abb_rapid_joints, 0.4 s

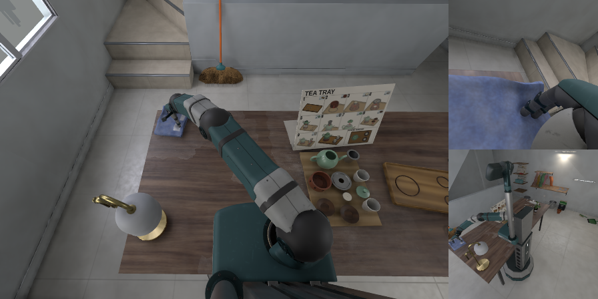R joints -35 81 44 19 0, 675 446 25, -2 -2 -100, 82 57 -3, 94, tips 16 -8 123, 21 97 126, 4 106 125. Torso joints 663. Base. Head 0 60. Camera 6 173 848, 50 0 -87, 0 -100 0
MoveAbsJ [-34.8,81.2,44.0,19.5,-0.2], vmax, fine, tool0;
g_MoveTo 94.1;
Set_thumb [15.7,-7.6,122.6];
Set_index [20.9,96.6,126.3];
Set_middle [4.4,106.4,124.7];
Set_torso [662.6];
Set_base [0.0,0.0,0.0];
Set_head [0.1,60.0];

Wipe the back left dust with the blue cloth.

MoveAbsJ [-38.7,84.1,38.6,22.3,0.1], vmax, fine, tool0;
Set_thumb [15.6,-7.4,123.3];
Set_index [21.7,95.2,126.7];
Set_middle [4.4,107.7,125.6];
